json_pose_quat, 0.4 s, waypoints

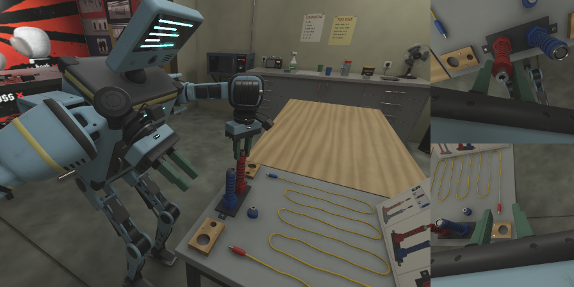R 510 -246 236, 75 11 -65, 15 -99 0, 33. L 527 40 156, 0 1 -100, -50 -86 -1, 32. Base. Camera 721 -535 497, -41 80 -45, 89 46 1
{"right": {"position": [0.510, -0.246, 0.236], "rotation": [0.032, -0.905, -0.068, -0.419], "gripper": 0.033}, "left": {"position": [0.527, 0.040, 0.156], "rotation": [0.007, -0.966, 0.260, 0.001], "gripper": 0.032}, "base": [0.000, 0.000, 0.000]}

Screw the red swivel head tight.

{"left": {"position": [0.526, 0.040, 0.156], "rotation": [0.008, -0.873, 0.489, 0.004], "gripper": 0.027}}
